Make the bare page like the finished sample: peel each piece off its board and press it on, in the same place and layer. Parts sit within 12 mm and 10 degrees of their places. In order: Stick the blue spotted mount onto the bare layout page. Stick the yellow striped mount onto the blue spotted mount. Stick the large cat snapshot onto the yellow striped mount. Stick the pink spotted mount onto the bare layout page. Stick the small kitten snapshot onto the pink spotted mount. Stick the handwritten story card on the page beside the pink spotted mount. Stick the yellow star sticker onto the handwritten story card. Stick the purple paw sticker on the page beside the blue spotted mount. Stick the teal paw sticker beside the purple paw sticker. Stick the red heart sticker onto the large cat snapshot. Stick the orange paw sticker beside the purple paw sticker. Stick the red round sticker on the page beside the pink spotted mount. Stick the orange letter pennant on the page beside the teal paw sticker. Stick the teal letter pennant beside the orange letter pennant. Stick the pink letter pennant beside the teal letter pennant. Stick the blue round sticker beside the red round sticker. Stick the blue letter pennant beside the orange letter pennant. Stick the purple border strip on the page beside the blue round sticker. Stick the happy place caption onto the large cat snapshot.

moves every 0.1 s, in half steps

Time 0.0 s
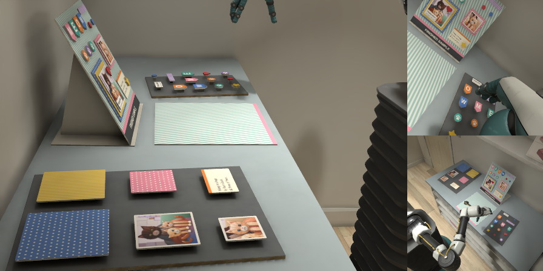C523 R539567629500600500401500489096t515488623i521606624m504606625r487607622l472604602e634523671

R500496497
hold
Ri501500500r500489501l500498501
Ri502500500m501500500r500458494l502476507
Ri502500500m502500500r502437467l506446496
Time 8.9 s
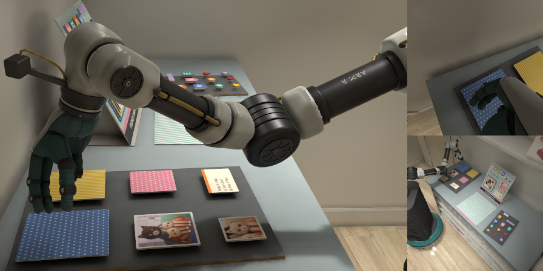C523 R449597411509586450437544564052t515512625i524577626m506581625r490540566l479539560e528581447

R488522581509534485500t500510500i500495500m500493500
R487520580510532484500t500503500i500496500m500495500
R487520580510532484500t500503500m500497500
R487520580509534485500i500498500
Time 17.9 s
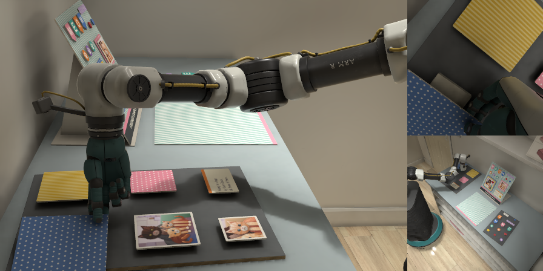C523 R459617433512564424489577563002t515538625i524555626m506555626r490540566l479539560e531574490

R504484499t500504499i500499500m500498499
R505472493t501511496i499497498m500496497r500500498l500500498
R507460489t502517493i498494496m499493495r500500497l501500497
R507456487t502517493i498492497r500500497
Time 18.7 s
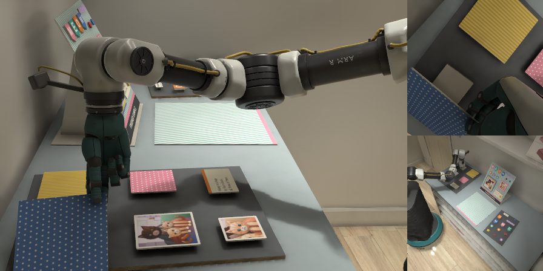C523 R460605430512564424489577563000t516540624i524554625m505552625r490540561l479540555e529572488

R504460499
R501460504i498492497m500494497r500501497l500501498
R491466530499496498500
R480476559497494500500
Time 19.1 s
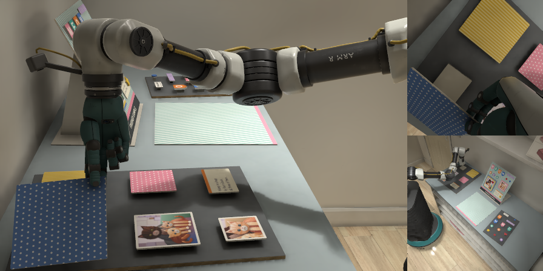C523 R459598432513564424489577563000t516540624i523554625m506552625r490541558l479541553e528569487

R473486578497492500500t501517493r500501499l500501498
R474494580498492501500
R479498563498494501500
R488498543500496500500r499501499
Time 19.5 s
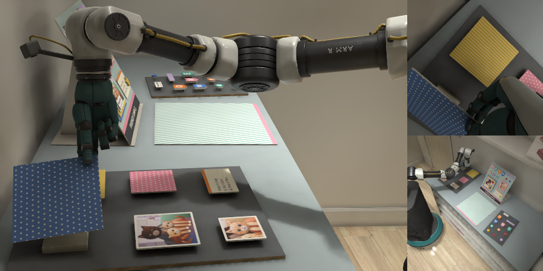C523 R453597447517563424486578561000t516540624i523554625m506552625r490542557l478542551e527564490

R498498520
hold
hold
R506496501
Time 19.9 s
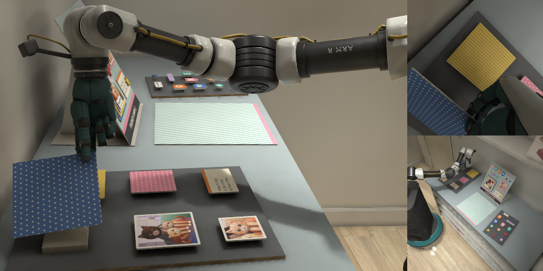C523 R452597450518563424486578561000t516540624i523554625m506552625r490542556l478542551e527564489

hold
B496500499
B488500498
B478500496
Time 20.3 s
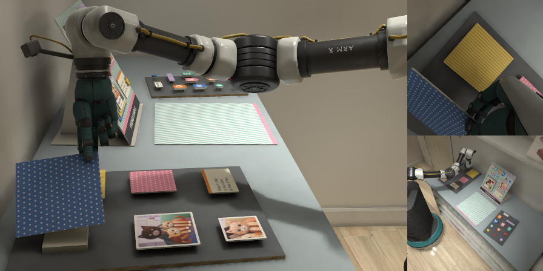C523 R453598452518563425486578562000t516540624i523554625m506552625r490542556l478542551e528564491

R509492508 B470500494
B462501493
B454501492
B448501490
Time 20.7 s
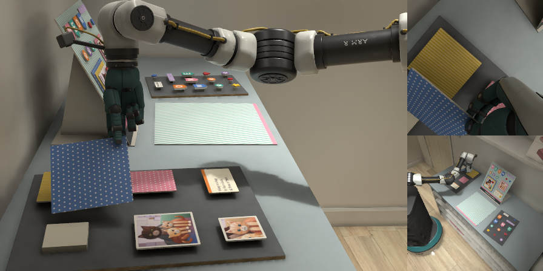C523 R465597471516563424487578562000t516540624i523554625m506552625r490542556l478542551e539563506

B443501489
B437501488
B433501487
B430502486
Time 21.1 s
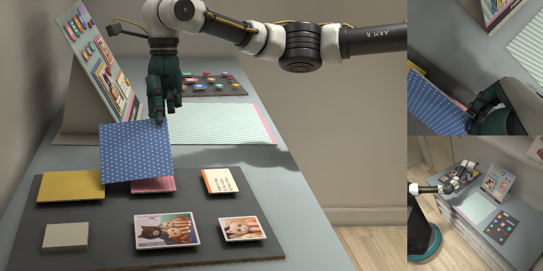C523 R480597495514563424489578562000t516540624i523554625m506552625r490542556l478542551e557563530

B429502487
B428502487
B429501487
B431501486
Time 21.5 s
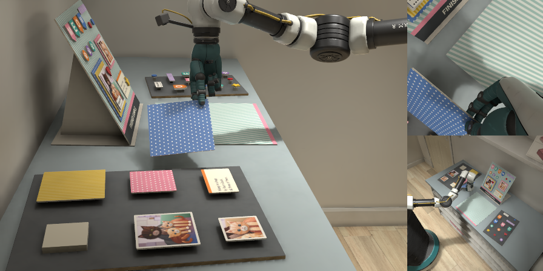C523 R504597529510563423492578562000t516540624i523554625m506552625r490542556l478542551e579564557

B433502487
B437502488
B442501489
B449501490
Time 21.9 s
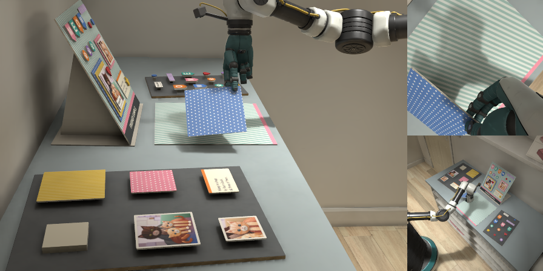C523 R524597555507563423494578563000t516540624i523554625m506552625r490542556l478542551e600564581

Rt500517494i498491497m500495498r500501499 B454501491
B462501493
B470500494
B478500496
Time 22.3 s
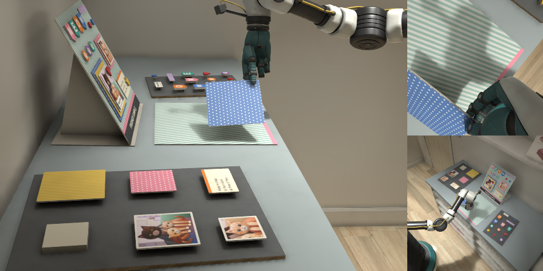C523 R534597569506563422495578563000t515540625i523553625m507552625r490543556l478542551e614564595

B488500498
hold
hold
hold
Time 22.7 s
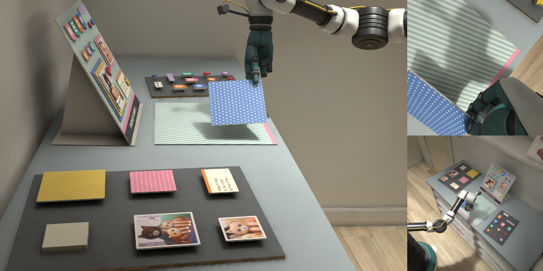C523 R536597571506563422496578563000t515540625i523553625m507552625r490543556l478542551e616564597

hold
hold
R507506505498496504500
R506520508498494507500
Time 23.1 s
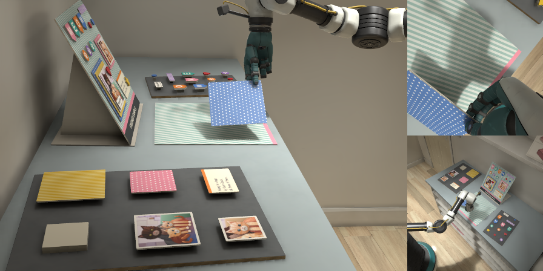C523 R536599572506562422493578562000t515540625i523553625m507552625r490543556l478542551e616564598

R505534509496490511500
R504538512496488514500
R505538509497492510500
R505532506
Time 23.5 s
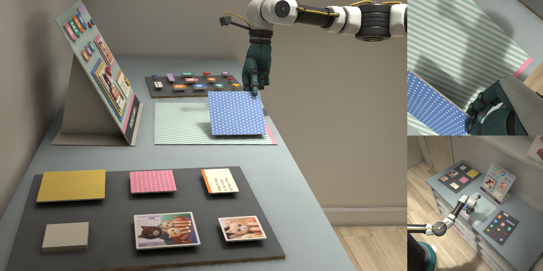C523 R536606574507561421484579560000t515540625i523553625m507552625r490543556l478542551e620561605

R505532509503500500500
R502532516506500501500
R502532519507500499500
R504532518506502498500
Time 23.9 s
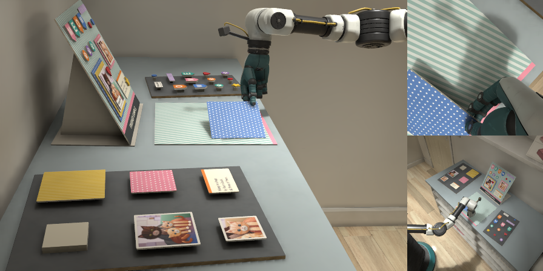C523 R536615577507564423485577563000t515540624i523554626m507553626r490543556l478542551e620565603

R504528512504502499500
R505526509506502501500
R505524506
R505518503504500499500t501516493m499492496
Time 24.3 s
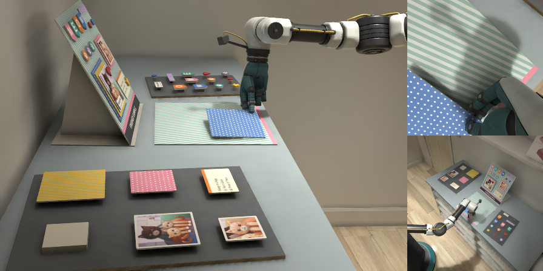C523 R536621579507566425486575565000t515540624i523555626m507554626r490543556l478542551e620569601

R504508502
hold
hold
hold
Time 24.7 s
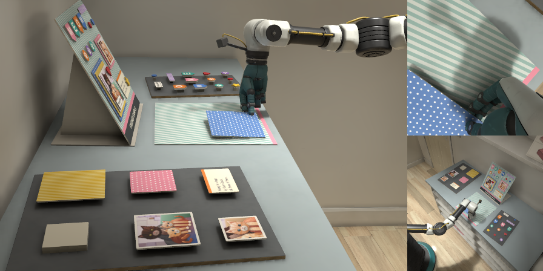C523 R536622579507566426486575565000t515540624i523555626m507554626r490543556l478542551e619570599

R505494496510500503500t501513495i499492496m499493496
R505492493521500504500t501509497i499494497m499495497
R505492491531500504500t500503499i500498499m500498499
R504494489537500504500t500498500i499501500m500501500
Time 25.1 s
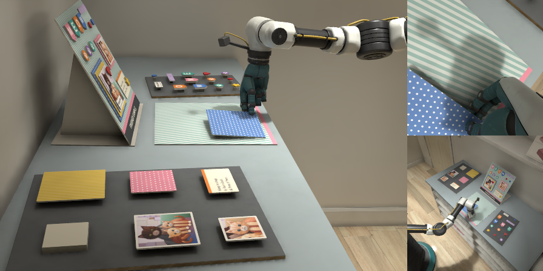C523 R536622579506578437485563576002t515540624i524557626m507556627r490543556l478542551e620572598

R504494486537500504500t500496500i499502500m500503500
R506494488535500505500t500495500i499502499m500504499
R506494488535500505500i499501499
R504496489535500505500t500494500i500502499m500505499r500499501l500499501
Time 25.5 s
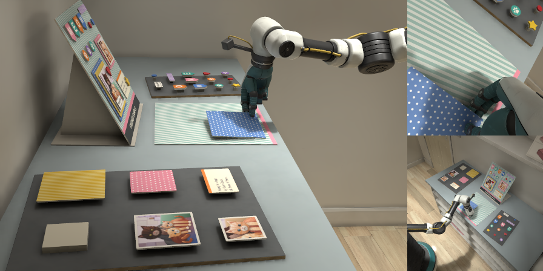C523 R536622577503591459483541589011t515536623i523562626m507560626r490543556l478542551e619579591

R504498489537500504500t500494501r500499502l501497503
R504500489538500503500t500494501i500499499m499502499r500498506l500499504
R505502491539502505500t500494502i500497499r500499504l500499503
R507504489539500505500m500498498r500499505l501500504
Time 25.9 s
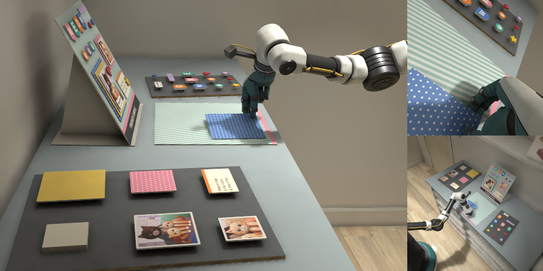C523 R536621576500599483483516597021t515531624i524567627m506567627r490541561l478539555e618587578

R506508488539500505500t500496501i500495498m500496498l501500503
R504504489537500504500t500501500
R503498495524500504500i500501500r500500502l500500502
Rr500500502
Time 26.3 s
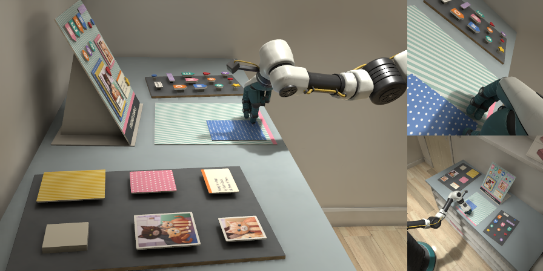C523 R536623575498600504482496598018t515530625i524563625m506563625r490540564l479539558e619592567

Rr500500502l500500502
Rm500501500
R503498500t500501500
hold
R502494499499500498500
